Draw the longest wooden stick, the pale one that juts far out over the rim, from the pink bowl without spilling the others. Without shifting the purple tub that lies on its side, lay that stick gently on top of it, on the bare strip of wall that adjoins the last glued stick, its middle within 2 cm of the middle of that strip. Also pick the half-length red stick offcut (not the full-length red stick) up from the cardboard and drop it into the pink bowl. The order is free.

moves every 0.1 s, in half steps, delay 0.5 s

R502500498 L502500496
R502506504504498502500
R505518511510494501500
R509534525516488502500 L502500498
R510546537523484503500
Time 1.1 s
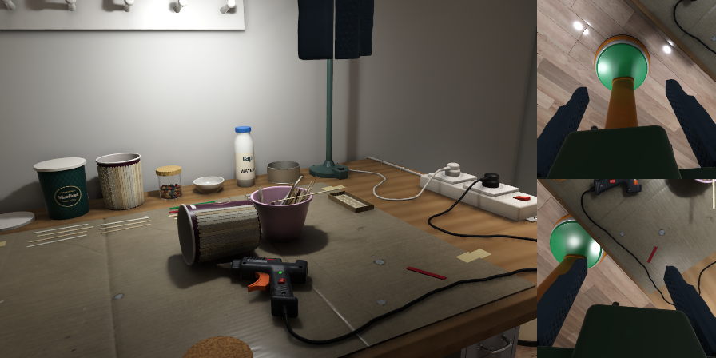C515 R529496381500600500538500593080e575453367 L509499317500600499538501593080e507449267

R513552543527482505500
R513554545529480505500
R513556545531480504500
R513556545531480504500
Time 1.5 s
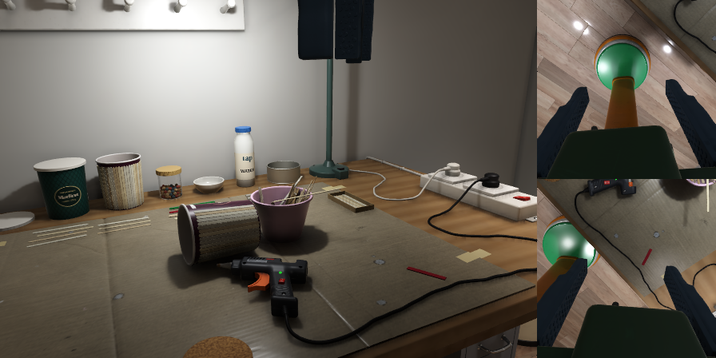C515 R529499383499600505535496594080e576454368 L509499317501600499538501593080e507449267

R512556547531480504500
R510558547532480502500
R511558545532480502500
R515556545530482502500
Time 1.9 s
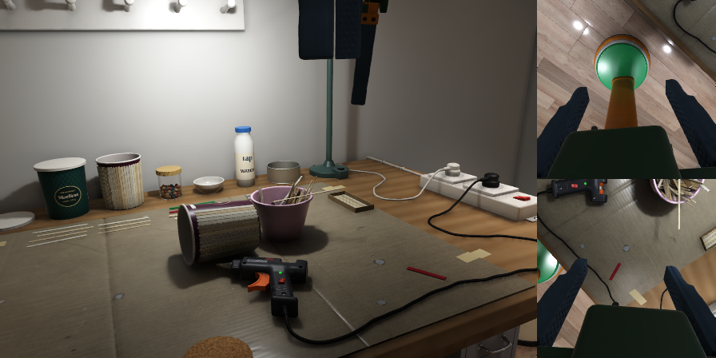C515 R532510393494597524523478595080e583462372 L509499317501600499538501593080e507449267

R518558548529482505500
R516564552529482505500
R513566555527482503500
R509566555525484503500
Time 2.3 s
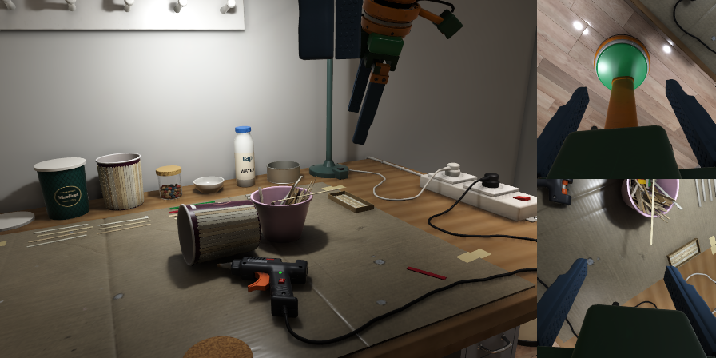C515 R533523404486589544510457590080e591476375 L509499317501600499538501593080e507449267

R506558548518488502500
R504544536512492501500
R505524522
R507508509504500500500
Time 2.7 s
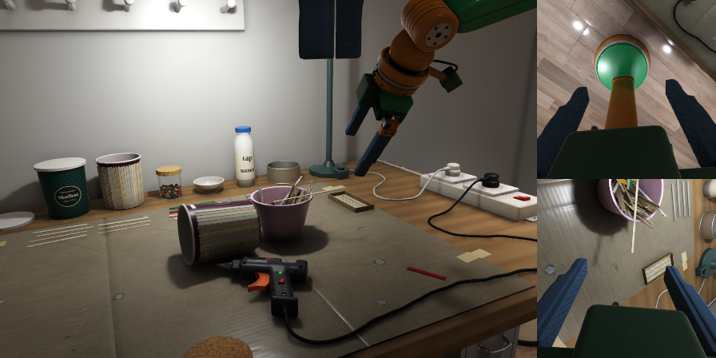C515 R535536415476577559500439580080e597473371 L509499317501600499538501593080e507449267

R506500501
hold
hold
hold
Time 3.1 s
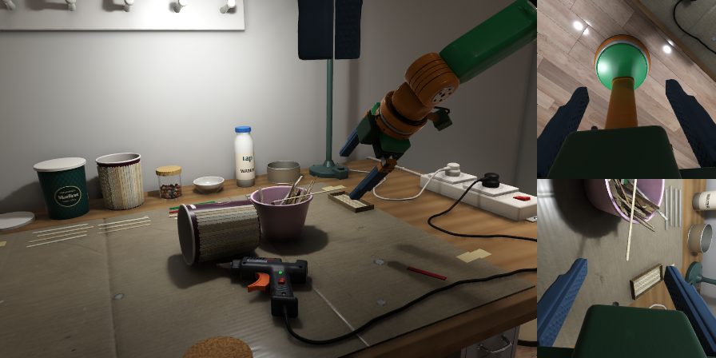C515 R535547425469570565495431572080e595478374 L509499317500600499538501593080e507449267

hold
R504496498
hold
hold
hold
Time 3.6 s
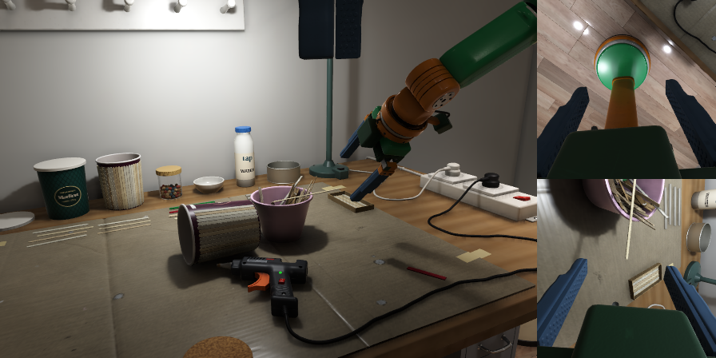C515 R535548426469569566495430571080e595479374 L509499317501600499538501593080e507449267

R493510511502502500460
R485520524502504500460
R483524528502502500460
R485522524502502500462
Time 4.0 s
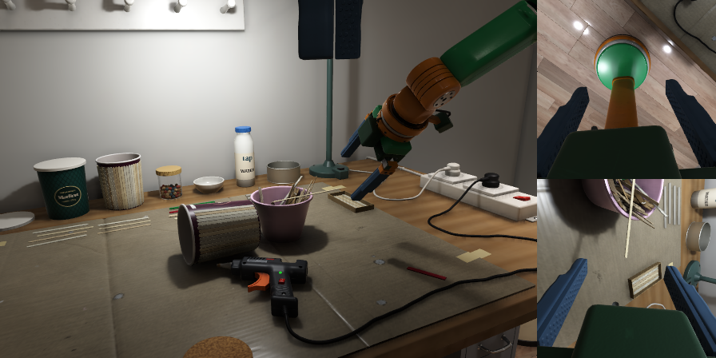C515 R535547426469569566495430571080e595478374 L509499317501600499538501593080e507449267

R490516517
R493510513
R497508508502500502500
R497508506
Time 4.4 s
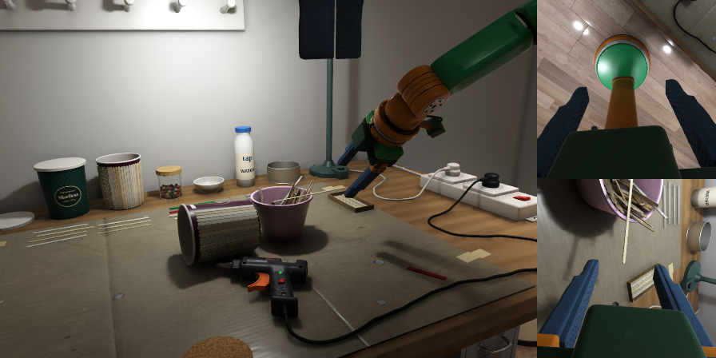C515 R533550429471569566496430571046e593481376 L509499317500600499538501593080e507449267

R498504504
hold
hold
R502498496500500500481
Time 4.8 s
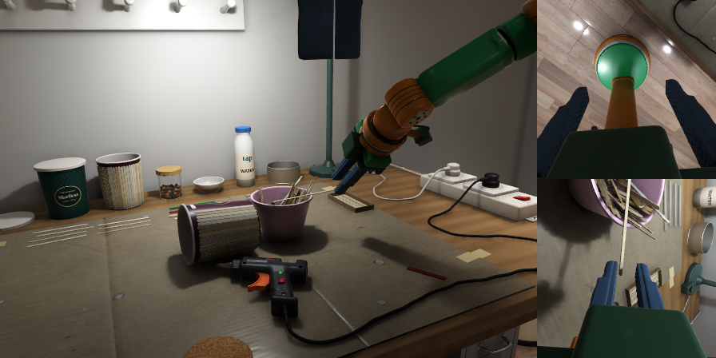C515 R531554434471568567496429570019e589486378 L509499317500600499538501593080e507449267

hold
hold
R500500498
R502496498
R507482495
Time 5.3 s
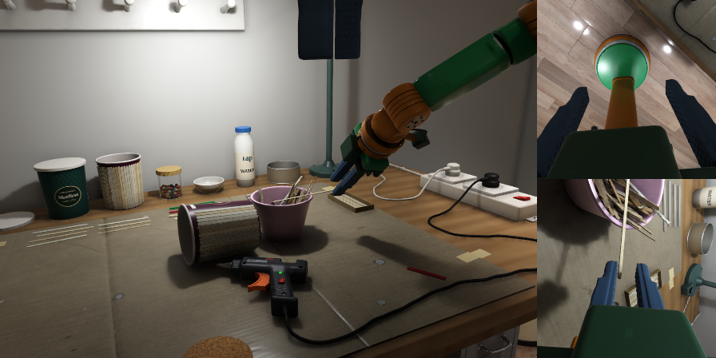C515 R530555435471568567497429570019e589487378 L509499317501600499538501593080e507449267

R511464495498496502500
R504448496495490505500
R491444493493482509500
R465460490489476513500
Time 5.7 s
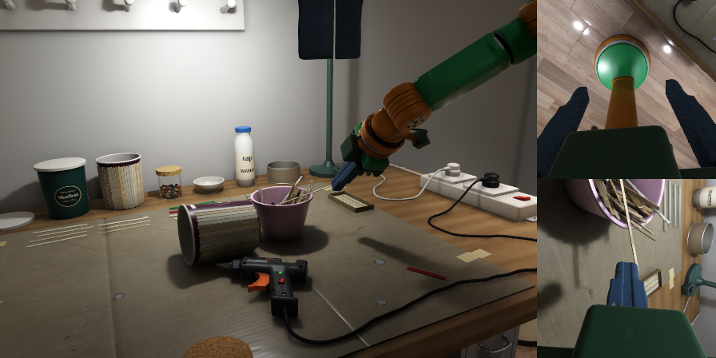C515 R530555435471568567497429570000e589487378 L509499317501600499538501593080e507449267

R442484487488472516500
R430498486488470516500
R430500486488470516500
R432502488488470516500
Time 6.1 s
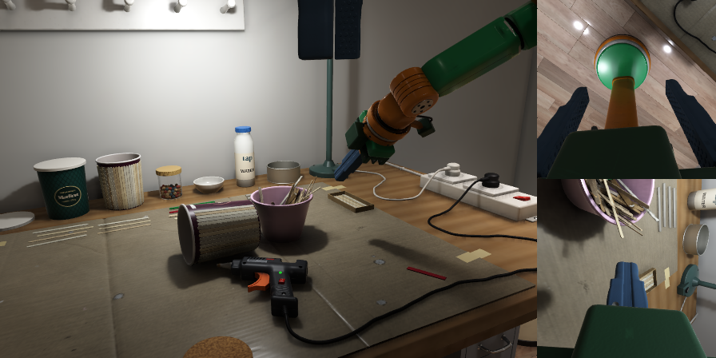C515 R532549434468569565495430572000e592482376 L509499317501600499538501593080e507449267

R432504486488470516500
R430508484490472515500
R427512482489474513500
R435524481491478509500
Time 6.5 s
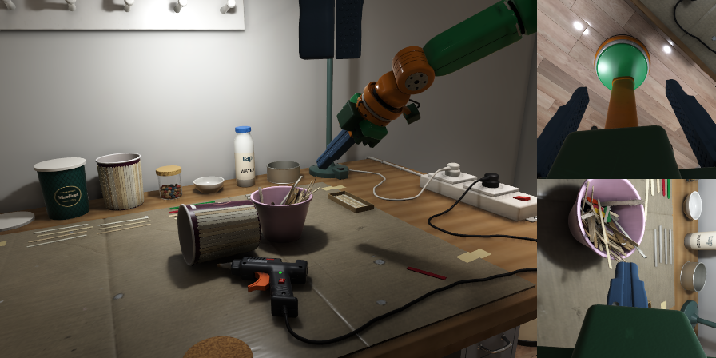C515 R521544432450570550486436576000e591481377 L509499317500600499538501593080e507449267

R444532482495484507500
R456530485496490504500
R468526486
R485516490
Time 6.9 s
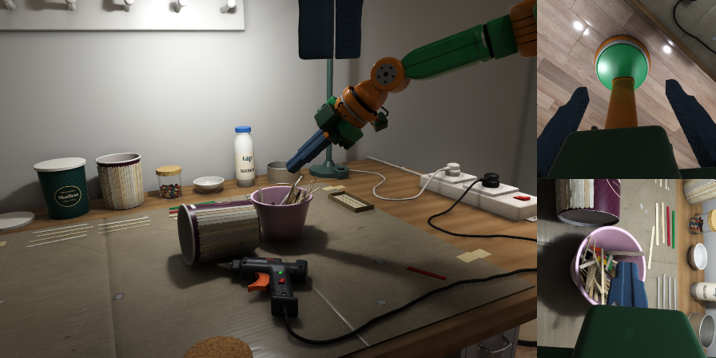C515 R506545429433568530476442578000e585490380 L509499317500600499538501593080e507449267

R497506494500500500500
hold
hold
hold
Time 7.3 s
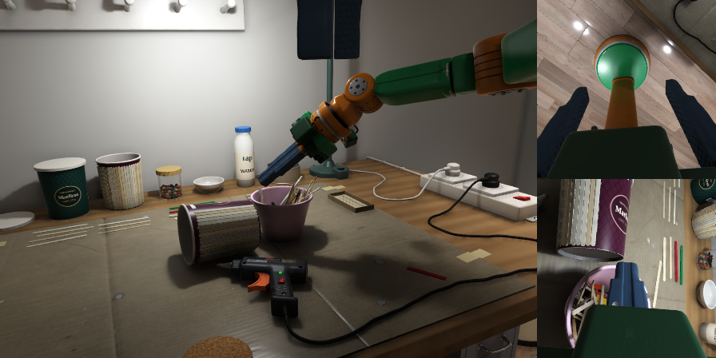C515 R494550426426565517469444577000e575502380 L508499317500600499538501593080e507449267

hold
R499498494
hold
hold
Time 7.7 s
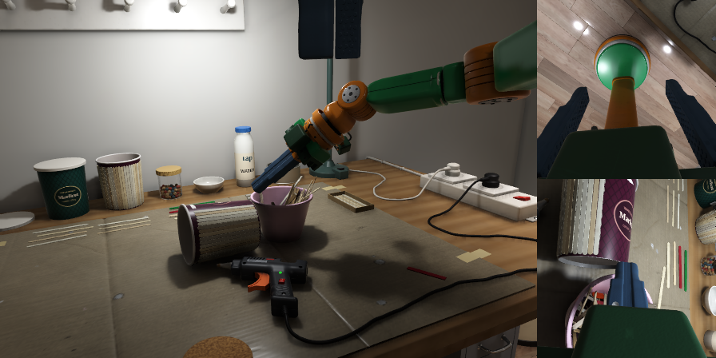C515 R492552426426565517469445577000e572504380 L509499317500600499538501593080e507449267

hold
R512490497506502497500
R519482494513504492540
R529476491519504488540
R533472488521504487540
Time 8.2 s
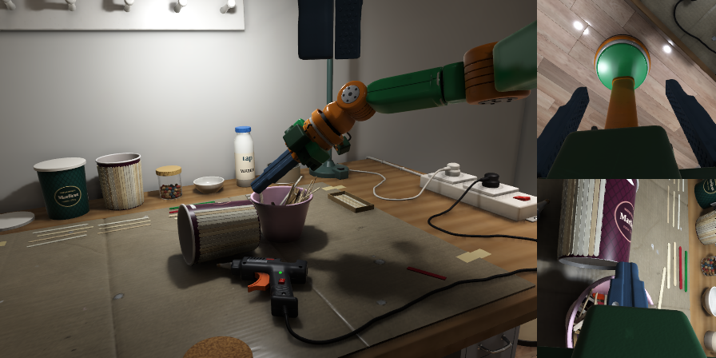C515 R491552425426565517469445577000e572504380 L509499317501600499538501593080e507449267

R535472488523506487525
R535472488522506485500
R535476490522506485500
R538484494522506485500
